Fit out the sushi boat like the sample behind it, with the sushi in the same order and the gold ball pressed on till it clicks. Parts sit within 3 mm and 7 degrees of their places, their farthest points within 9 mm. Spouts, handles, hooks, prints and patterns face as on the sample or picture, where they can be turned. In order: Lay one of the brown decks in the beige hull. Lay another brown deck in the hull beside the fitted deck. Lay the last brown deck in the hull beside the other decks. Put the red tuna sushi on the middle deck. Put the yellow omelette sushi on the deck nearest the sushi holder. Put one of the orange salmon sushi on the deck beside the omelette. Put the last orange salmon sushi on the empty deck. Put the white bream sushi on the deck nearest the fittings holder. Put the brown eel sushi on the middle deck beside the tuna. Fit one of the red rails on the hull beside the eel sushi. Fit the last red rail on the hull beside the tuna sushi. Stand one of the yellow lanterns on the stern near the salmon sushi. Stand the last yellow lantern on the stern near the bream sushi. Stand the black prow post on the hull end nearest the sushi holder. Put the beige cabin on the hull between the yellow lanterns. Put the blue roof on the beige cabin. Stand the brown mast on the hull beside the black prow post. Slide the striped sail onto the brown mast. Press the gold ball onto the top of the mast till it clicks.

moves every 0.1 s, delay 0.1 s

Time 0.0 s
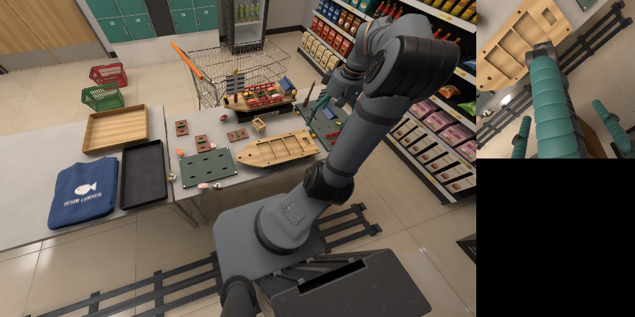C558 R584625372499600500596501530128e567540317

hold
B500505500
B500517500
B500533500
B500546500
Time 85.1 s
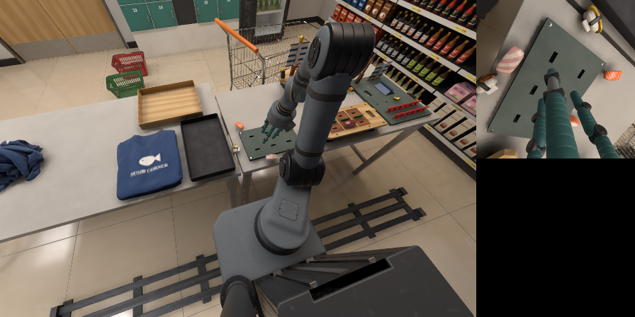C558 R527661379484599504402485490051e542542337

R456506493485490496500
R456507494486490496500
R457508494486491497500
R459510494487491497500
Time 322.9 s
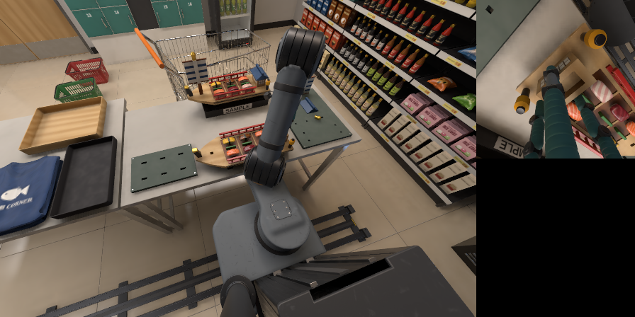C558 R549658393498600500527500404070e533549349

hold
R500492500
R500483500
R500477500
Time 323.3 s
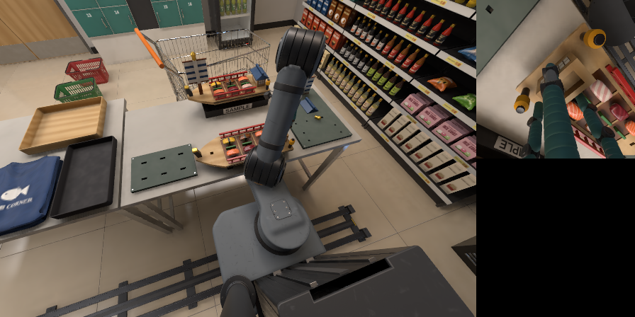C558 R549655392498600500527500404069e533548347

R500475500
R500477500
R501481500
R501489500
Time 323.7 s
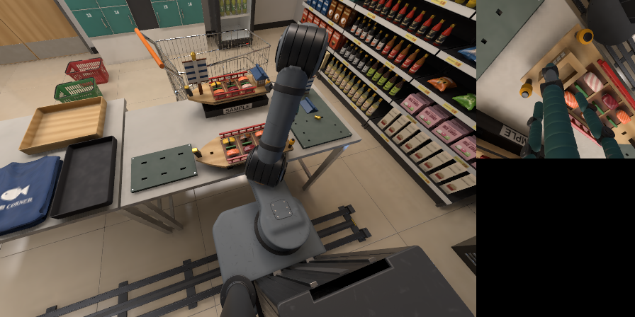C558 R549644392498600500527501404069e532545343

R500496500
hold
hold
hold
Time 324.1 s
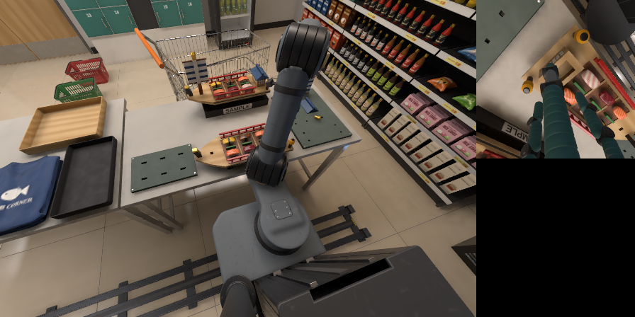C558 R549643392498600500527500404069e532545343

hold
B500498500
B500489500
B500477500
B500464500
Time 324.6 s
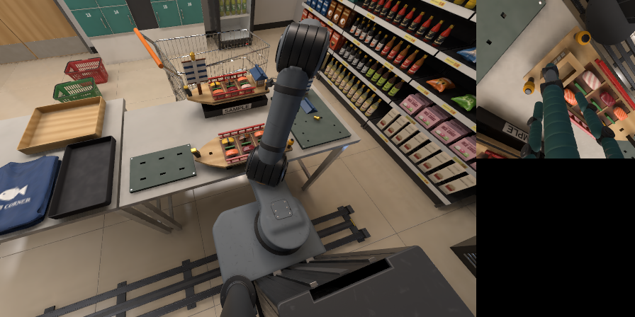C558 R549643393499600500527500404069e530545342

B500453500
B500445500
B500441501
B500438501
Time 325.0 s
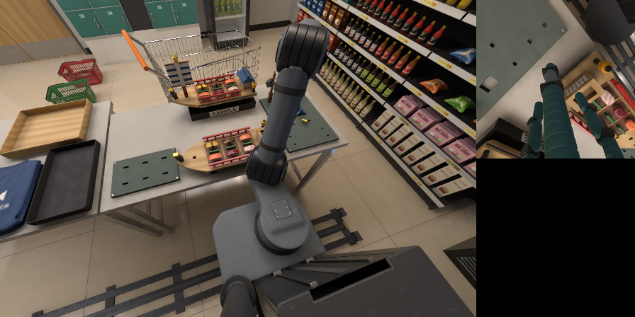C558 R549643392498600500527500404070e532545343

B500438500
B500441500
B500447500
B500455500
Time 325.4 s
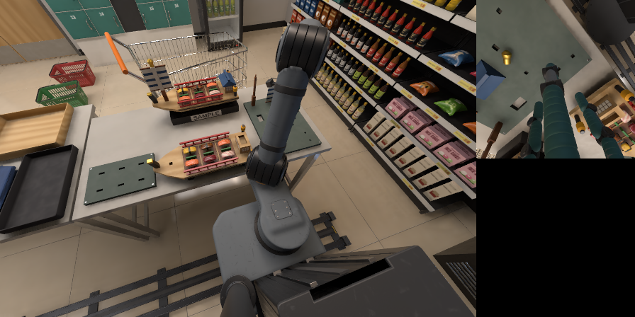C558 R549643392498600500527500404069e531545343

B500466500
B500478500
B500490500
hold
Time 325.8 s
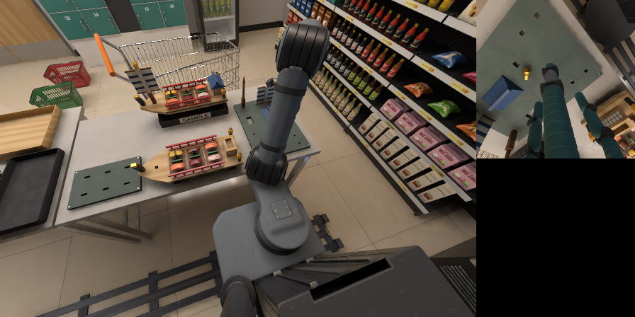C558 R549643392498600500527500404069e531545343

hold
hold
hold
hold
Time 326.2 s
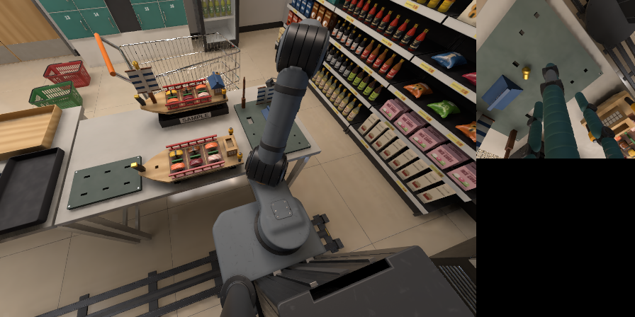C558 R549643392498600500527500404070e531545343

hold
hold
R500505513500504500472
R499510528500509500500
R498515541500513500500
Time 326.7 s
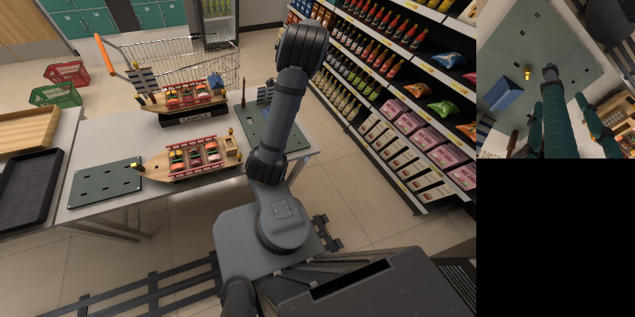C558 R549645398498600499521500402065e533548348

R498518548501515499500
R499519550501516499500
R499518551501517500500
R499520551501517500500
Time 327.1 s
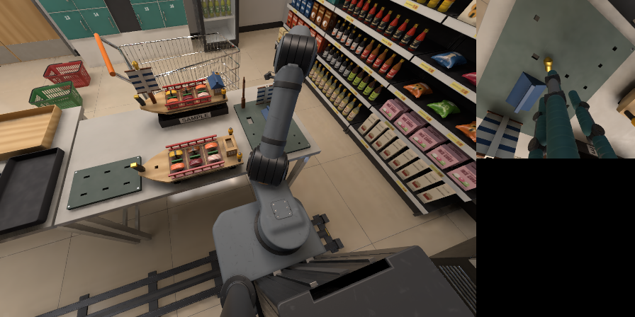C558 R548652417499600499500499400042e536563366

R499521548502515500500
R499519538502512499500
R499515526502508499500
R499508514502504500500
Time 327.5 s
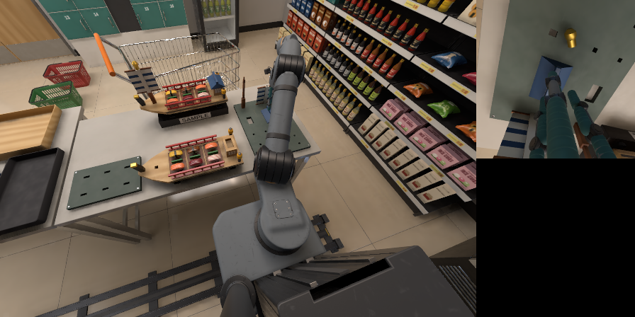C558 R547661436499600499479499402042e538581379

hold
R501499501
hold
R500502501
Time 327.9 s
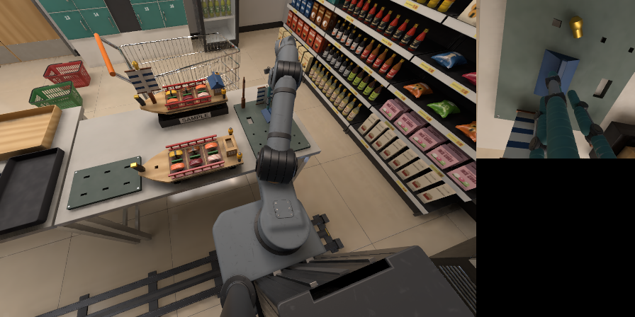C558 R547662437499600500478500403042e538582379

R500511501
R500519502
R500521502
R500517501
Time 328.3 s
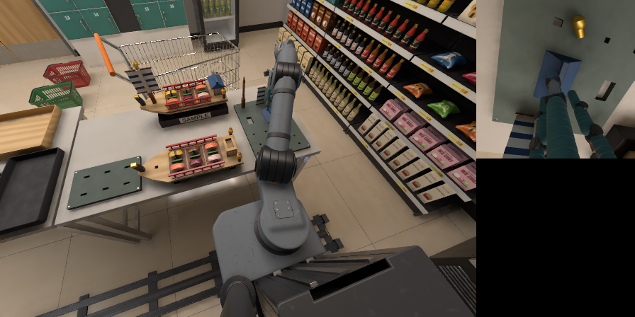C558 R547668438499600500478500403042e538585380

R500509500
hold
hold
R500500500501500500460
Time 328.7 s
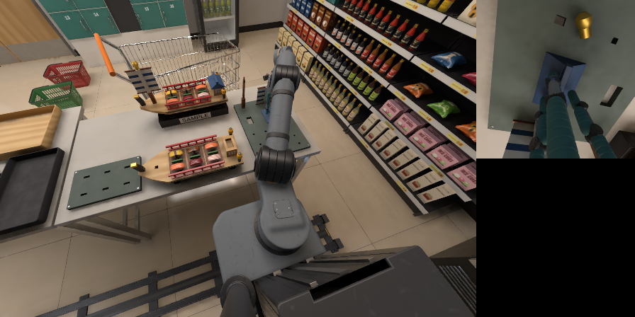C558 R547671438499600501478500403042e538586380

R500500500500500500460
R500500500500500500460
hold
hold
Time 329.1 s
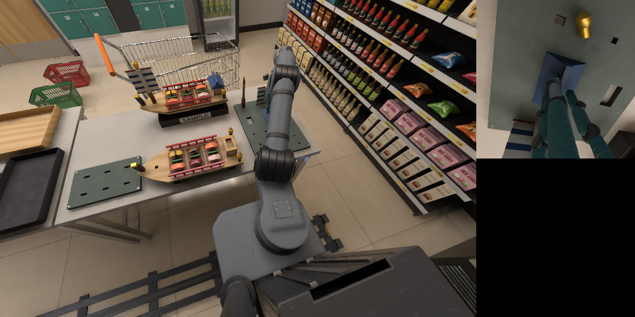C558 R547671438499600501478501403022e538585380

hold
hold
hold
hold
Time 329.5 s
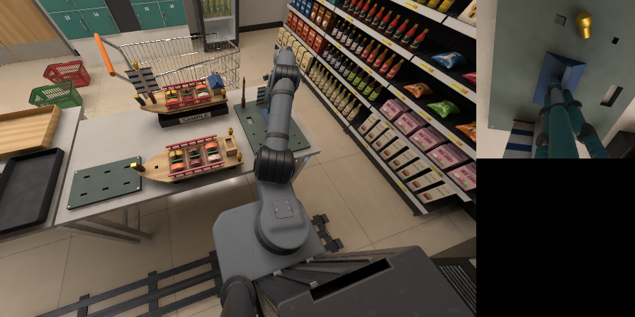C558 R547671438499600501478501403020e538585380

hold
R500498500
R500493500
R500487500
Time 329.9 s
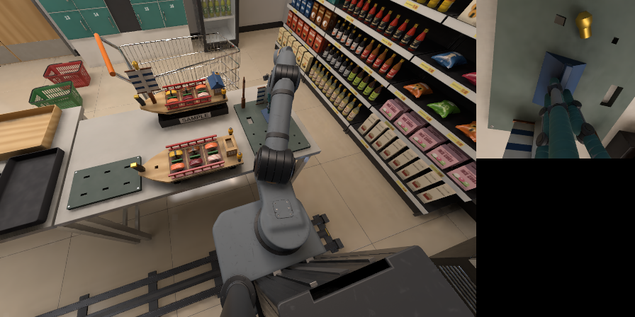C558 R547670438499600501478501403019e538585380

R500485500
R500486500
R500492499
hold
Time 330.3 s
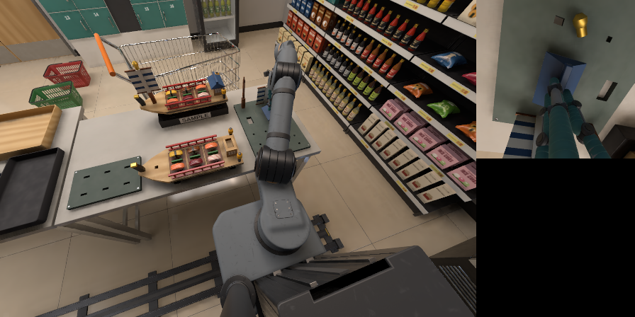C558 R547664438499600501478501403019e538583379

R500500500
hold
R500498500
R499488497
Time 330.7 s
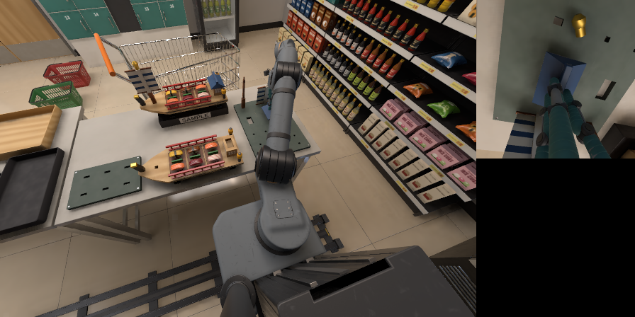C558 R547664437499600501478501403019e538583379

R495477492
R485475481
R475479470
R470483464
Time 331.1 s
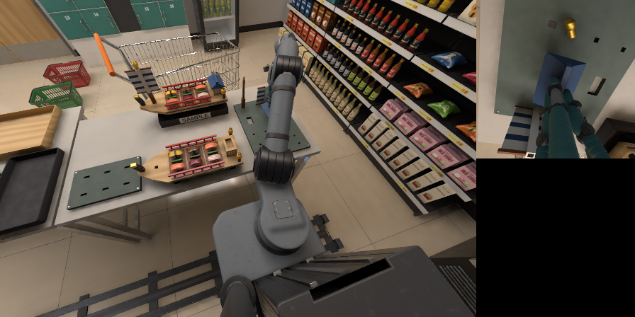C558 R542656432499600502478502403019e532569372

R469485463
R469487463
R469487463
R468487463
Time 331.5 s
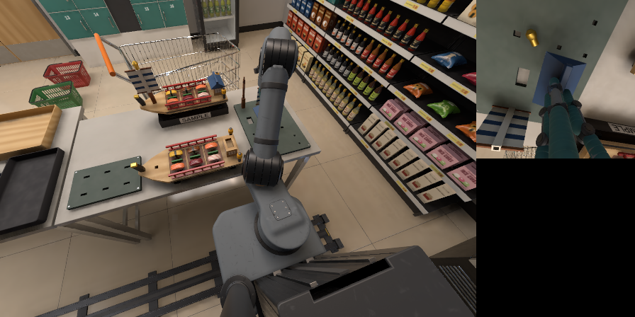C558 R527649414499600502478502403019e521555357

R468487463
R469487463
R469487464
R469487464498501500500
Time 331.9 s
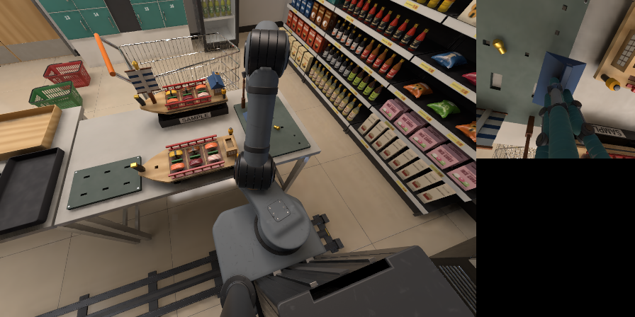C558 R515644399499600502478502403019e511546342

R468487464
R468489463
R468493463
R471499466
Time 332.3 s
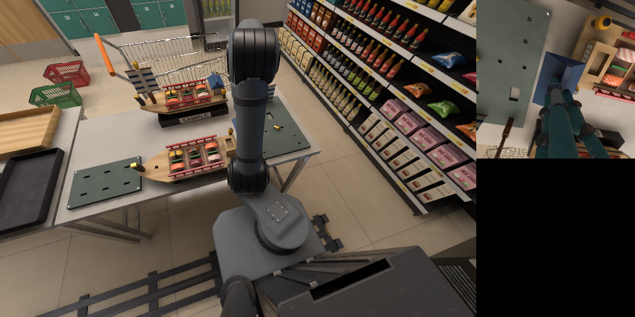C558 R501639383499600501477501403019e503541326

R474505471498501501500
R480508477
R486507484
R492504491
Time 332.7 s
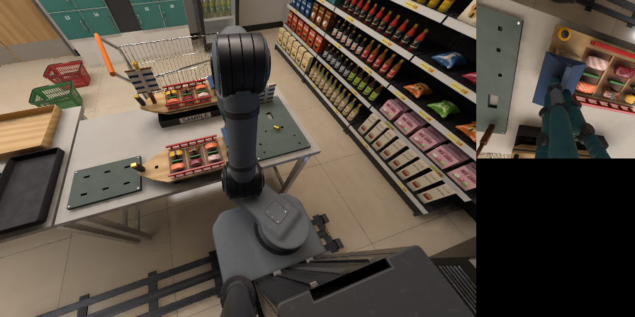C558 R491641371499600500476500403019e499540319

R497501497
hold
hold
R500500500
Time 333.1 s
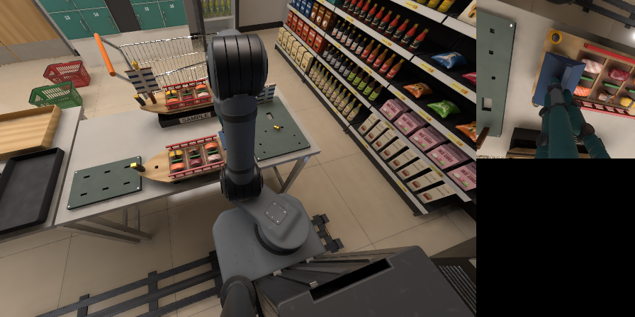C558 R490642369499600500476499403019e498540319

R500502499
R500504498500500499500
R500505499
R500505499
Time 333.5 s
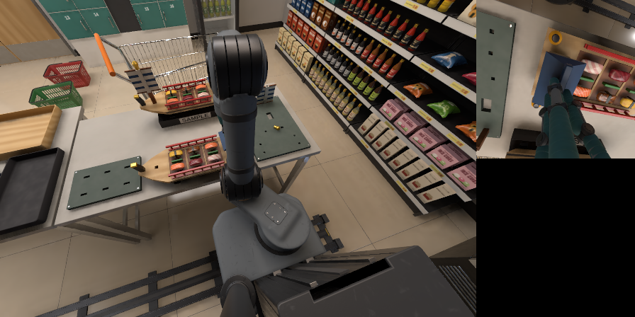C558 R490643369499600500476499403019e498540319

R501505499
R501505500
R500505500
R500505500
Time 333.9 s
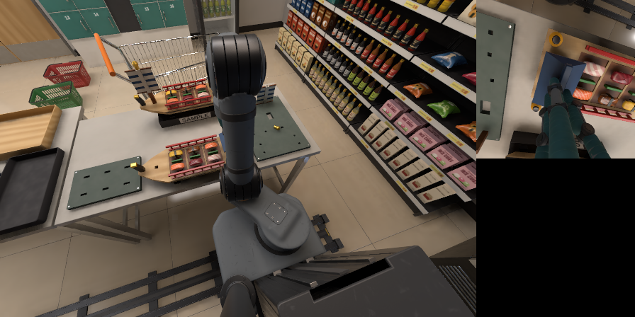C558 R490645369499600500476499403019e498540320

R500505500
R500505500
R500505500
R500504500
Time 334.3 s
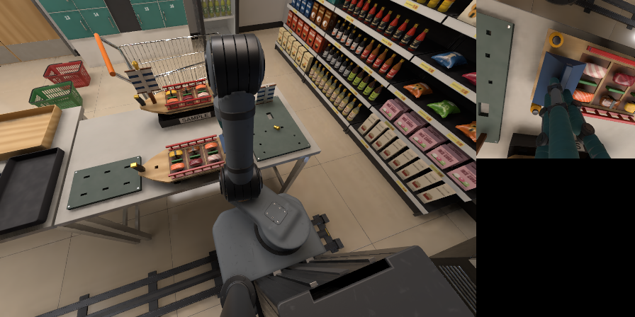C558 R490647369499600500476500403019e498541321

R500504500
R500500501500500500500
R500500500
hold
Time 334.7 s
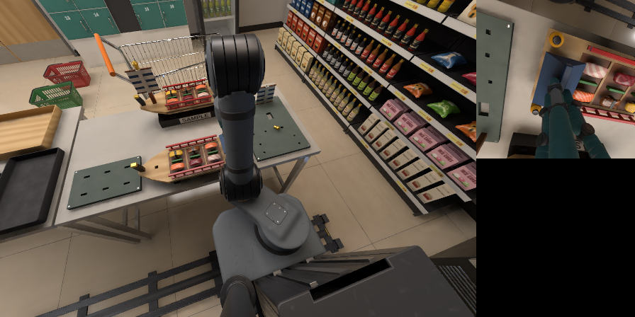C558 R490647369499600500476500403019e498541321

hold
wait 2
R499501500499500500512
hold
hold
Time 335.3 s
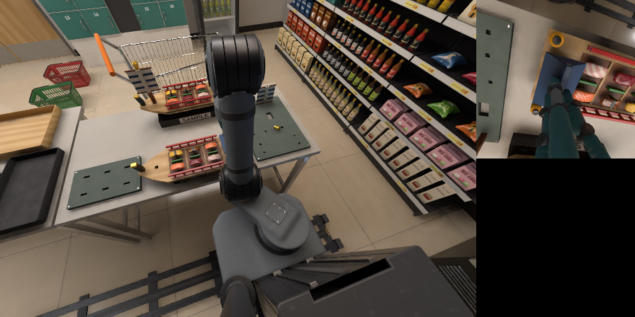C558 R490647369499600500476500403019e497541321

hold
hold
hold
hold
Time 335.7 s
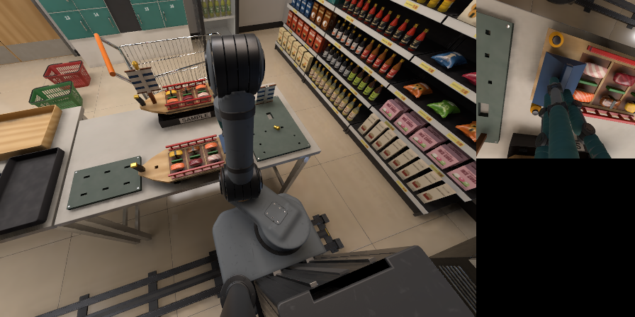C558 R490648369499600500476499403027e498541321

hold
R501498500
R500490500
R500481501
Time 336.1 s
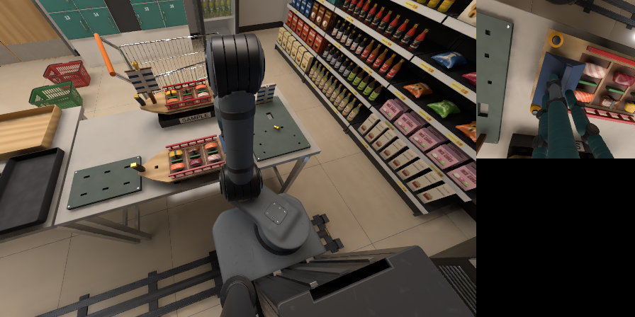C558 R490646369499600499476499403031e498540320

R503478509503500500500
R507480521506500501511
R510487535509500503500
R514495547513500504500
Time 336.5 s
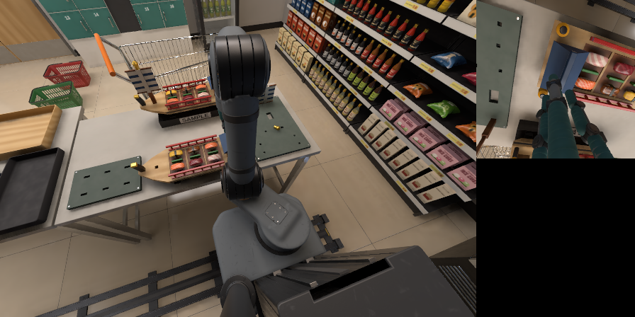C558 R493637381496599511476509403039e500540319

R516502553515500505500
R516507553516499505500
R516509553516499505500
R515510552516500505500
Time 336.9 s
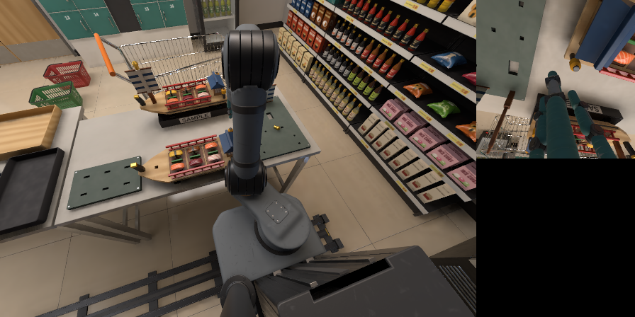C558 R500640404489594532475529407042e506541328

R515509552517500504500
R515509551517500504500
R514510549515500504500e515511528
R514510548514500504500e509518528
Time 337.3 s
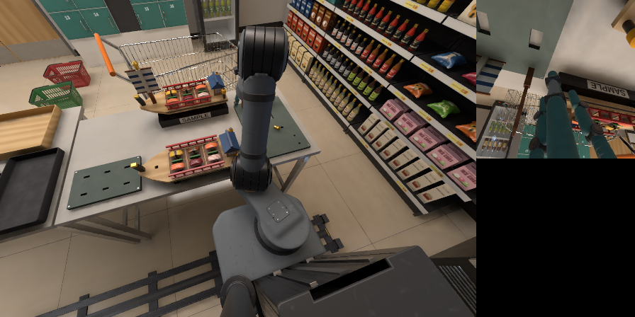C558 R505644423484585550473545415042e512546340

R512510546513500504500
R510510543512500503500
R508510538511500502500
R505509532509501502500
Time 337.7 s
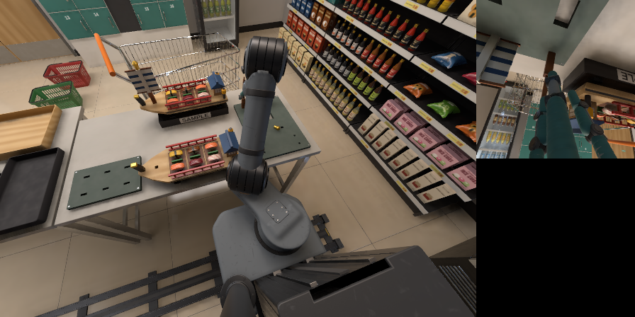C558 R510649444479574564471558424042e515556351

R502506521506501501500
hold
R500500502501500500500
hold
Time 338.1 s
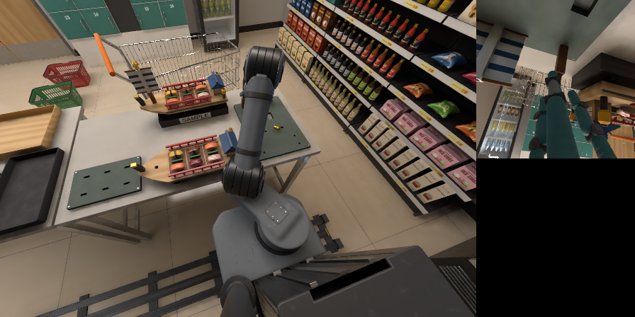C558 R510650448479571567470561426042e516560354

hold
R496503507
R494505513501500501500
R494509515
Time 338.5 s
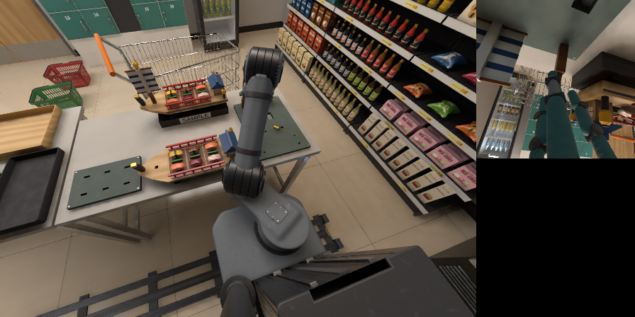C558 R509652451478571568470561427042e515562356

R495510514
R496510512
R497510510
R498507506
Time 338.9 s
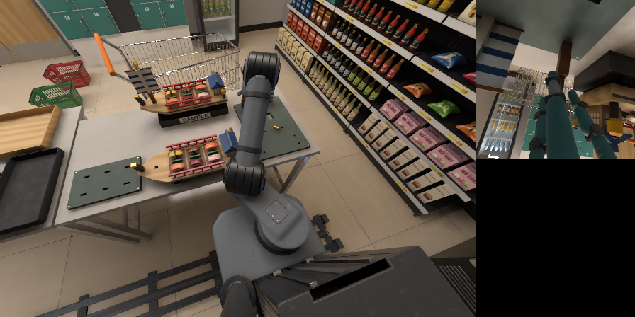C558 R507656456478571568470561427042e515567361

hold
hold
R500499500501500500460
R500500501500500500460
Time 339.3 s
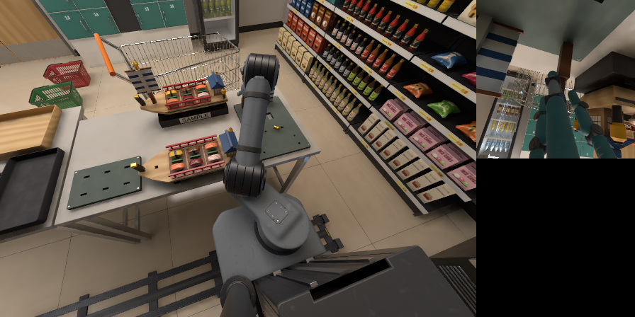C558 R507656457478570568470561427041e515568361

R500500500500500500460
R501500500
hold
hold
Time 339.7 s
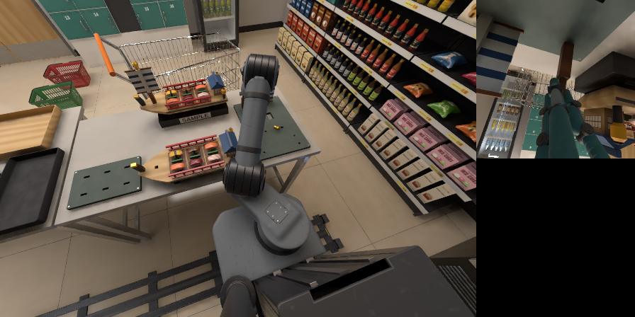C558 R507657457478570568470561427017e515568361

hold
hold
hold
hold
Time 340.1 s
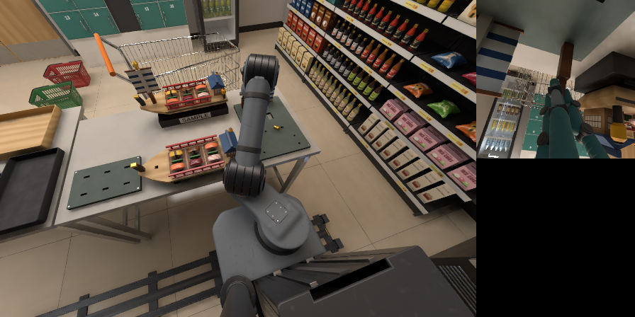C558 R507657457478570568470561427016e515568361

R500499500
R500493500
R500487500
R500485500
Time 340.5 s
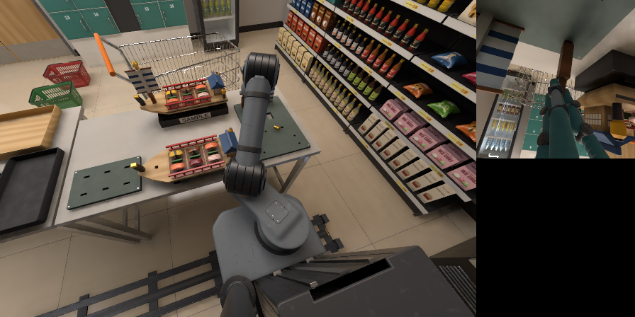C558 R507653457479570568470561427016e515566361

R500487500
R500493500
hold
hold
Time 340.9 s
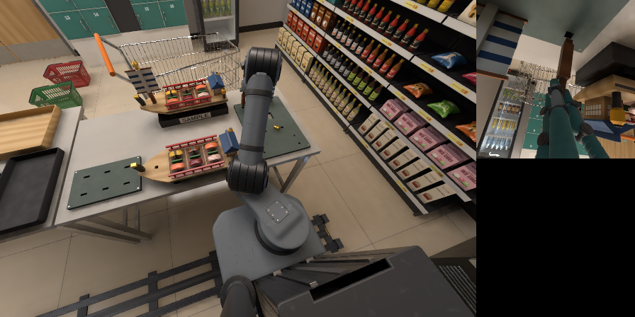C558 R507650456478570568470561427016e515564360

hold
R500499500e502497502
Re505494504
R500500501
Re506495504
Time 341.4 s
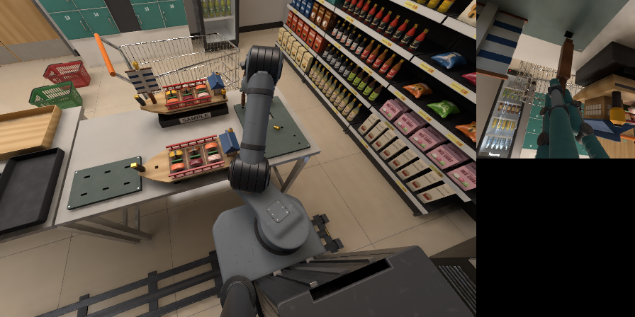C558 R507650457479570568470561427016e516562361

Re508493505
hold
R499498498e506494501
R492490490e501487492
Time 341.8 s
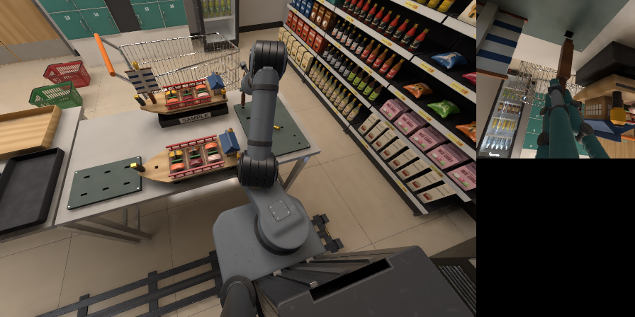C558 R507650456478570568470561427016e519560362

R488481481
R479475472
R473473467
R470477465
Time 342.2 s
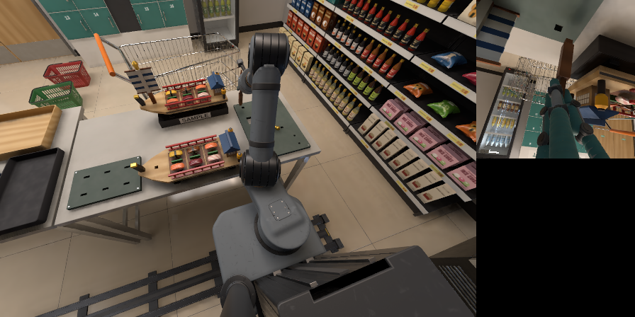C558 R500641447478570568469562428016e514550350

R467481464
R465483463
R464484463
R465485464
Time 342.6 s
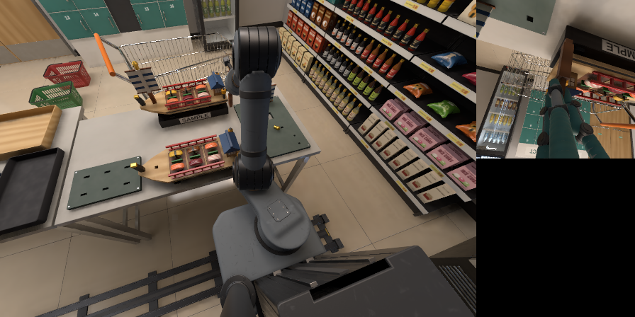C558 R484631430478570568470562427016e505543334

R465485464
R464484464
R464485463
R464487463
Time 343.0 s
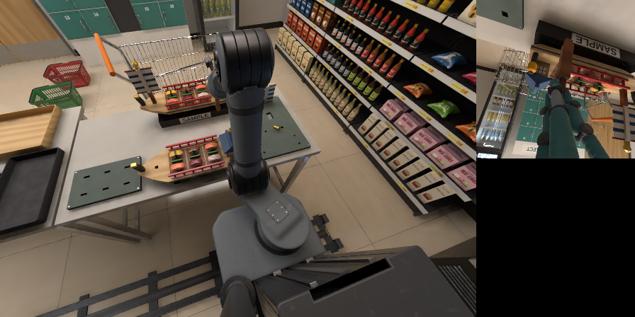C558 R470625416479570568469562428016e501539318

R464489463499500501500
R463492462
R462495462
R463499462e478500473
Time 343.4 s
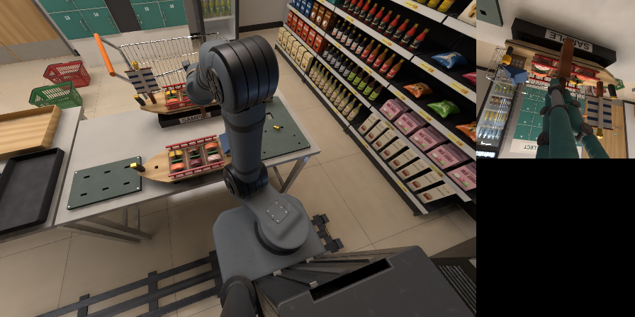C558 R455620399478570568469561427016e498538306

R464502462e477500475
R464506461e479501480
R465509462e478502484
R465511463500501500500e477502486
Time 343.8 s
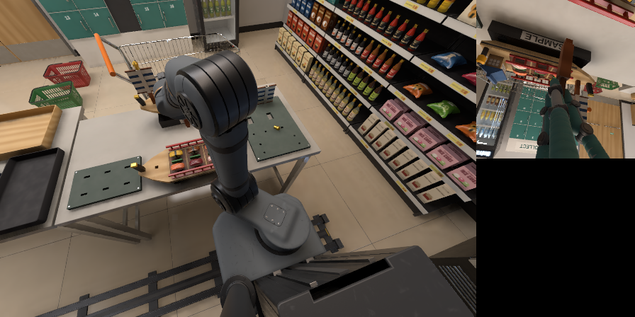C558 R437622380478570568469561427016e488538296

R465511462
R465512462
R465512462
R465512462
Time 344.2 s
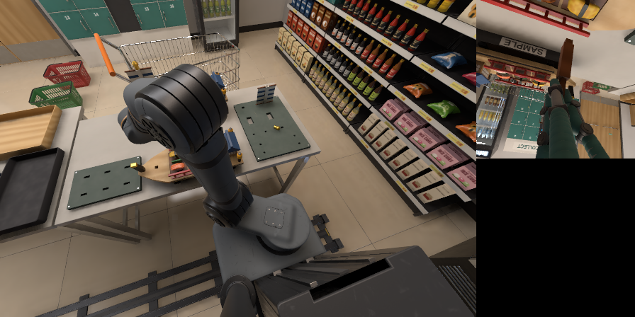C558 R424627365479570568468561428016e477539290

R465513462
R466515464
R470518468
R482522481499499500500
